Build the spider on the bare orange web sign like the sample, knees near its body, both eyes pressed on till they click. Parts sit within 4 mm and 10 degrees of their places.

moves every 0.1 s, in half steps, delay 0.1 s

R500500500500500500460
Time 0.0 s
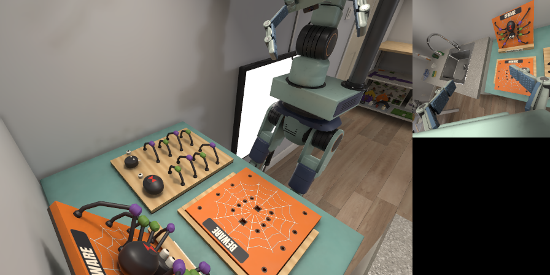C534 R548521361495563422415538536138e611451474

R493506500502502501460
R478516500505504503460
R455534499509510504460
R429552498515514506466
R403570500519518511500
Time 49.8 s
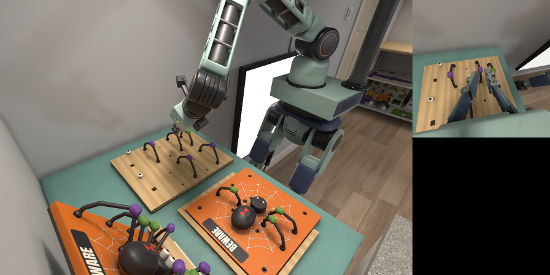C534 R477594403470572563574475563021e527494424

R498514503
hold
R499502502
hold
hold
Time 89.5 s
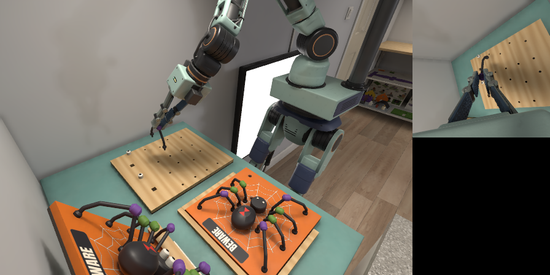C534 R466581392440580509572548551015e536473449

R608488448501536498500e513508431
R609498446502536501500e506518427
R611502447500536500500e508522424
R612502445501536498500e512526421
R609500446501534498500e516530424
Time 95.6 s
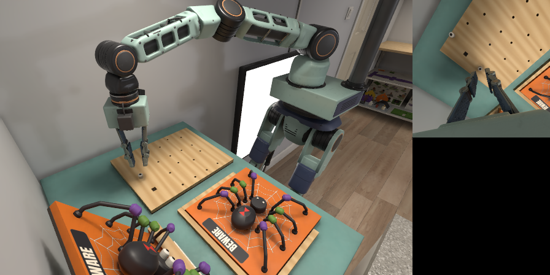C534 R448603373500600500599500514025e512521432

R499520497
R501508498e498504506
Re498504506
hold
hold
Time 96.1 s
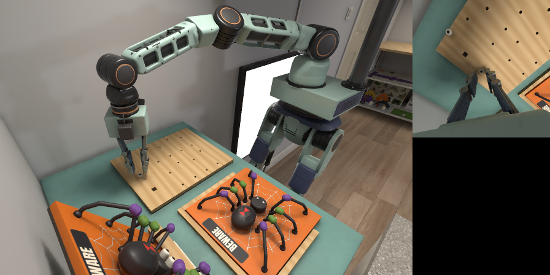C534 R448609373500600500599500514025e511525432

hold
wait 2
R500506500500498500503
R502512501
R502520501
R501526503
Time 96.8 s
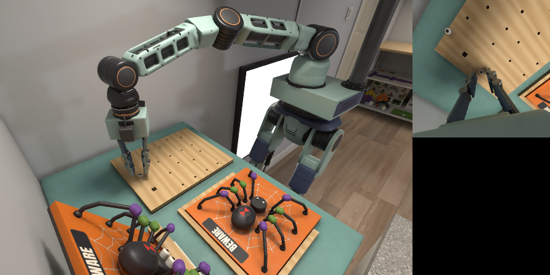C534 R448611373500600500599500515028e511526432

R499524502
R498516499
hold
R500502500
hold
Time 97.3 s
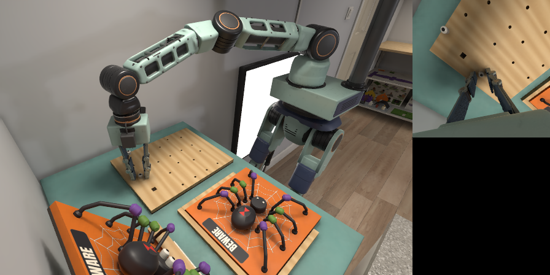C534 R448615373500600500599500515028e511528431

hold
R500500500500500500480
hold
hold
hold
hold
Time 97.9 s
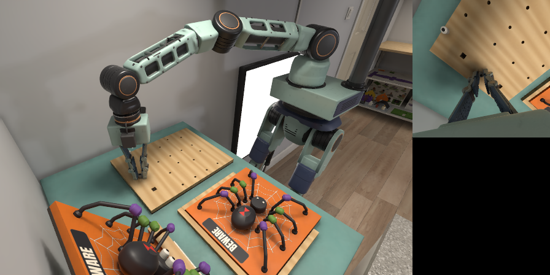C534 R448615373500600500599500515014e511528432

hold
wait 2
R500488500
R503474499
R512450496500498500500
R524430492500496500500
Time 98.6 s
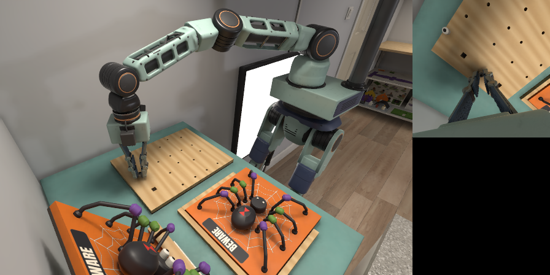C534 R448612373500600500599500515013e511527432

R546422485500492500500
R569428477500486500500e511434527
R592448471501482498500e512442525
R607470466499480497500
R615488462499478497500
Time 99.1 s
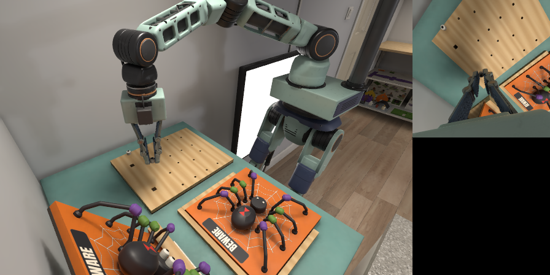C534 R463595368499600500597501525013e513509438

R619496460499476497500
R619498460501478498500
R616500460501478498500e516478484
R618500462501478498500e515482481
R618500462499478497500e517484475
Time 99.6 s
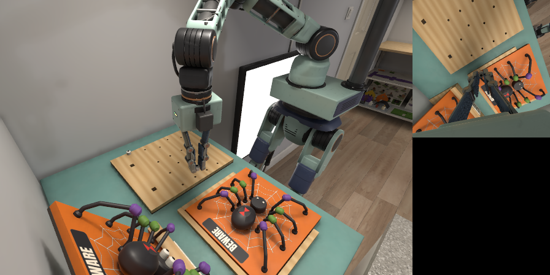C534 R494593357499600500590501544013e519499437

R615500462499478497500e520484470
R612500463499478497500e521488466
R600506466500480500500e517494464
R586514473500484500500e514502466
R561528481501488498500
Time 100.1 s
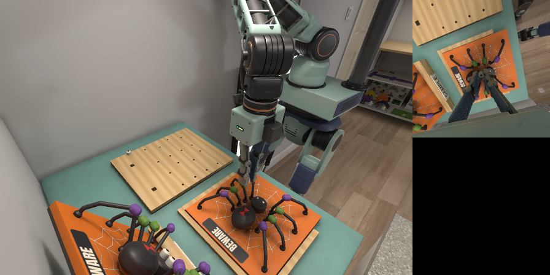C534 R525593346499600500579501562013e524495429

R538538487499492497500
R516532494
R506522499
R500510500
hold
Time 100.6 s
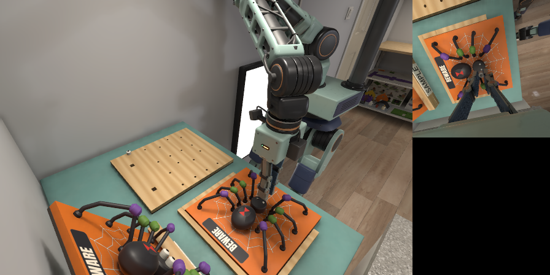C534 R534601343500600500575500566013e525498423

hold
hold
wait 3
R500506500
R501512503
R501518503
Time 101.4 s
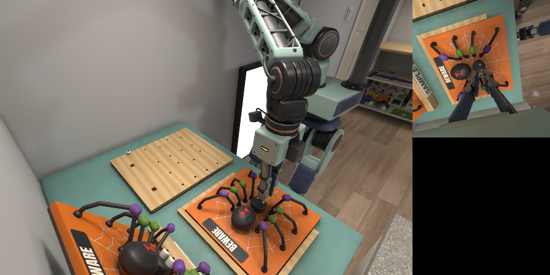C534 R534602343500600500575500566013e524498423

R501520503
R500518500
R500512500
R500508500
R500506500
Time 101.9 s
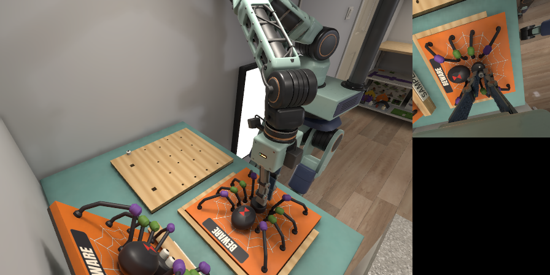C534 R534607344500600500575500566013e524500422

R500506500
R500506500
R500508500
R500510500
R500510500
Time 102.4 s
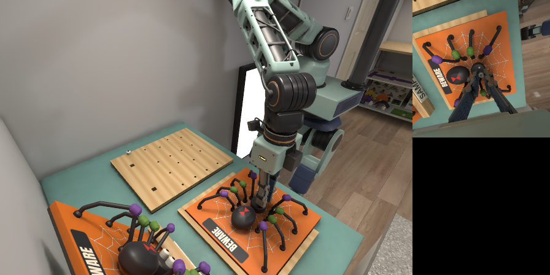C534 R534608344500600500575500566013e524501422

R500512500
R500516500
R500520500
hold
hold
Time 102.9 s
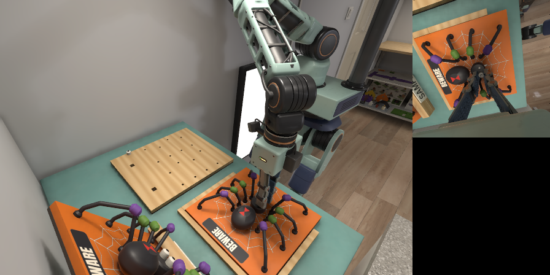C534 R534609343500600500575500566013e524501421

R499508502e494508501
R499502502e495504504
R499500502e499502502
hold
hold
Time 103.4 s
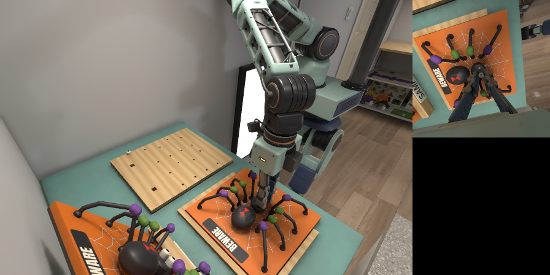C534 R534609343500600500575500566013e523501422

hold
R499500502502500501510
hold
hold
hold
R501494498
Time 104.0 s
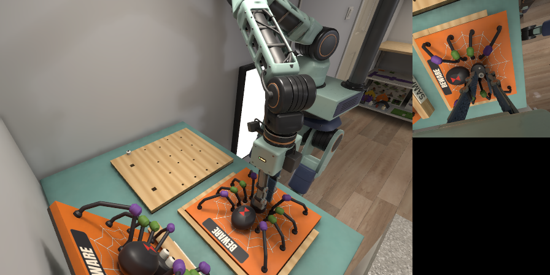C534 R534609344500600500575500566024e523501422

R500484500
R492466504
R478446511500502500500
R458442522502504501500
R436454534503504502500e491482542
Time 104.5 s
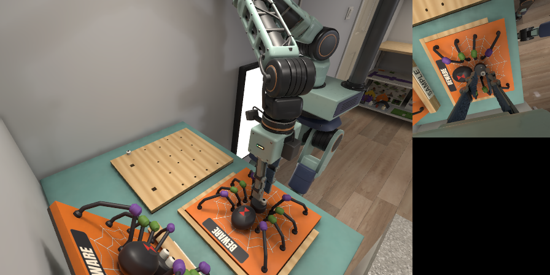C534 R531600345500600500576500566024e524497425

R416472542503506502500e485492548
R399488552503508502500e482500548
R393498558505508503500e481504545
R390500559505508503500e482508541
R389502557504508505500e484510538
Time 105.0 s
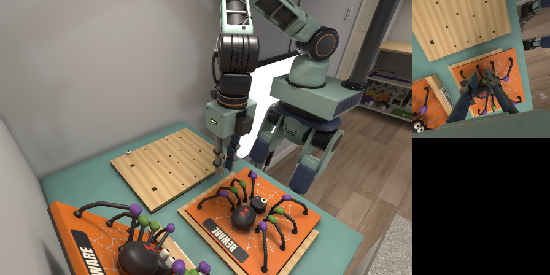C534 R509595357498600503579500561024e521495437

R393502558504508505500e485514533
R393500558505508503500e485516526
R391500557505508503500e485518522
R391500557504508505500e486522517
R390500559506508506500e487526513
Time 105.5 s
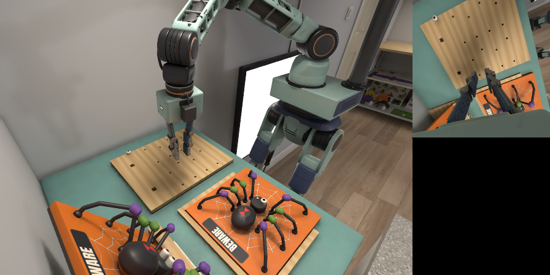C534 R480595374496600508583499555024e516500445

R389500560506508506500
R393500555505506503500
R393504555505508503500
R394508556504508505500
R406518550504506505500
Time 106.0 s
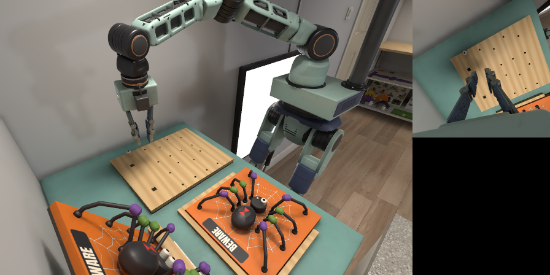C534 R450595390494599512587499549024e512509445

R423532539504506505500
R443546527
R465552515
R483546508
R493532500502500501500
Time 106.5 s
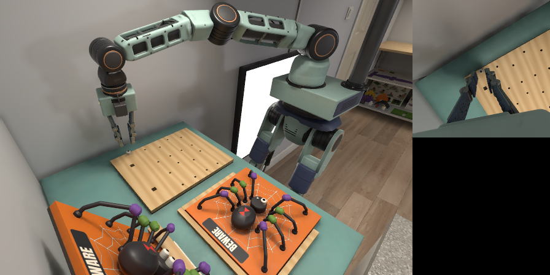C534 R431605401493599515589500545024e509524439

R498516499
R501506498
hold
hold
hold
hold
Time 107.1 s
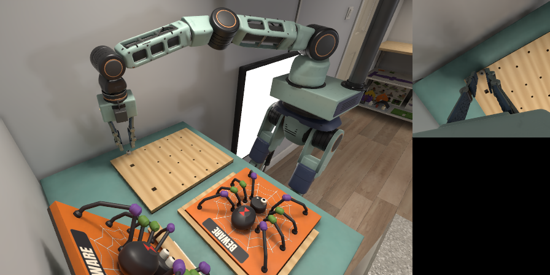C534 R431608401492598516589500545024e509527437

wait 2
R500506500500502500505
R502512501
R502522501e497514508
R500526500
R500524500
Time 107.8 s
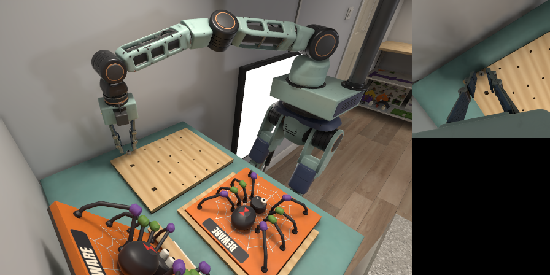C534 R431612401492598516590500544029e509529438

R501516498
R500508500
hold
hold
R500500500500500500479
hold
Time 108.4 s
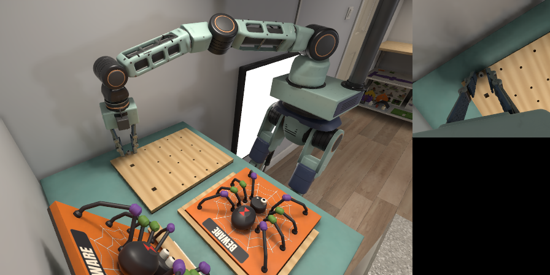C534 R431615401492598516590500544029e509531438

hold
hold
hold
hold
hold
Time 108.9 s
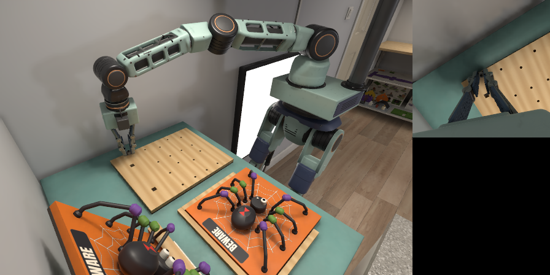C534 R431615401492598516590500544014e509531438

hold
R500488500
R501472498
R513446492
R530428484500498500500
R554424474500496500500
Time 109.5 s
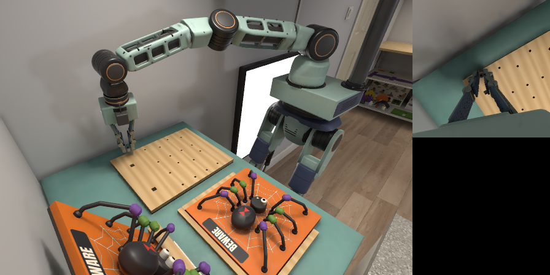C534 R432609400492598516590500544014e509526439

R575436461500494500500
R595460449501492498500e517434521
R609482443499492497500e514450515
R613496441499492497500e516458501
R615498440499492497500e518462491
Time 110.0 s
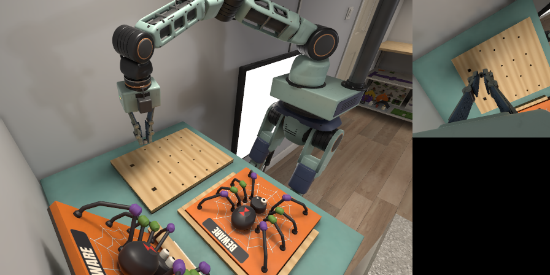C534 R453595389490598515587501549014e513507445

R616500439499492497500e518468481
R616500439501492498500e520472475
R615502440501490498500e520478467
R614502439499490497500e519482465
R614500439499492497500e520486460
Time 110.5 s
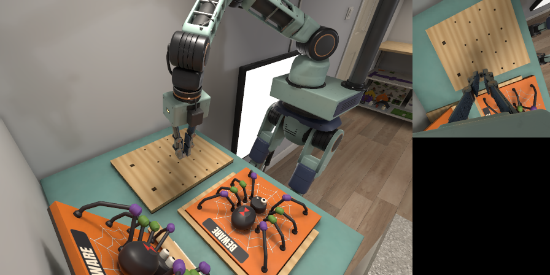C534 R484595372489598515582501557014e519497440

R614500439499492497500e521488454
R614500442501492498500e525490449
R610500444500492500500e526494447
R601502448500492500500e525500449
R591506451498492499500e524504451
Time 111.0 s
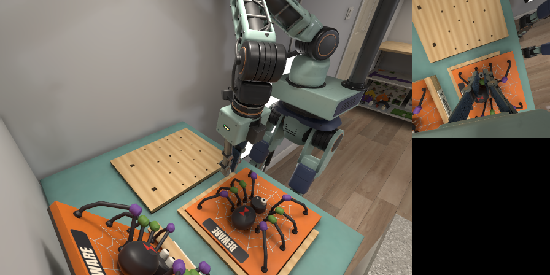C534 R515595355488598514578500563014e525494427

R568518464499494497500e517510461
R547528477e509516470
R522528489e501516481
R507522497e498510492
Re498504499
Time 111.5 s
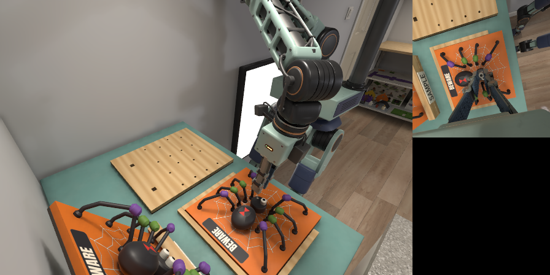C534 R531600346489598514575500566014e529497417

R500504500
hold
R500500500
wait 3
R500506500
R500512500
